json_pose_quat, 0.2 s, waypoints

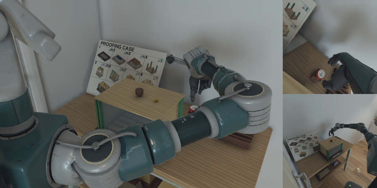R 631 -368 162, -1 0 -100, 95 -30 -1, 56, tips 15 11 125, 24 82 126, 6 82 125, -10 40 65, -21 39 59. Base. Camera -279 -318 662, 86 17 -49, 19 -98 -1
{"arm": {"position": [0.631, -0.368, 0.162], "rotation": [0.005, -0.806, -0.592, 0.003], "gripper": 0.056, "thumb": [0.015, 0.011, 0.125], "index": [0.024, 0.082, 0.126], "middle": [0.006, 0.082, 0.125], "ring": [-0.010, 0.040, 0.065], "little": [-0.021, 0.039, 0.059]}, "base": [0.000, 0.000, 0.000]}

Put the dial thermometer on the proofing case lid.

{"arm": {"position": [0.633, -0.371, 0.133], "rotation": [0.000, -0.826, -0.564, 0.001], "thumb": [0.015, 0.012, 0.125]}}
